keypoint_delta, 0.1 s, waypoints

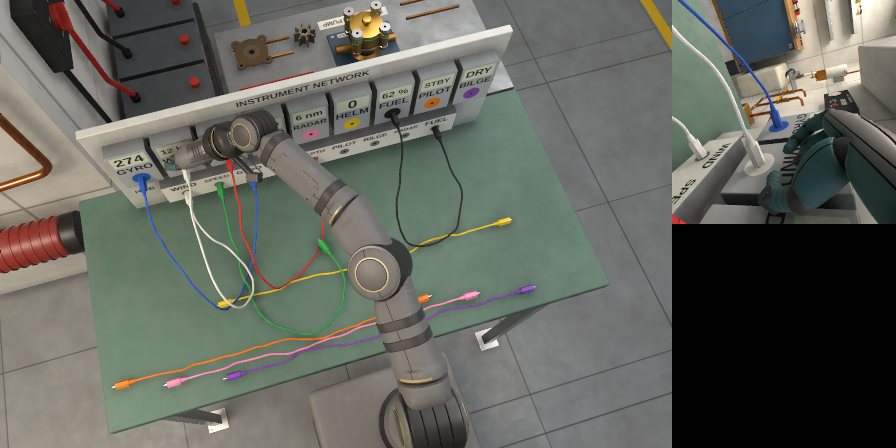R -297 966 512, -30 87 38, -92 -16 -35, 14, tips 15 21 91, 14 58 92, 5 36 62. Base. Camera 1181, -1 93 37, 100 1 0

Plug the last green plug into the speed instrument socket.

R502499499503499502495498498t499495500i499505500m500500500 B500500500
